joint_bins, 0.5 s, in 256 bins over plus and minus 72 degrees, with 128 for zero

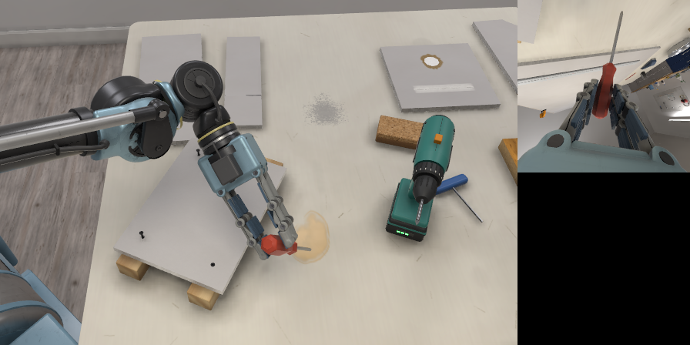R joints -79 1 108 -57 92 -50, 567 471 189, 81 -19 -55, 51 69 52, 29. Camera 826 141 848, -42 48 -77, 75 66 0

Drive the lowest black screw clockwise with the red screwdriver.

121 133 144 103 138 87 1
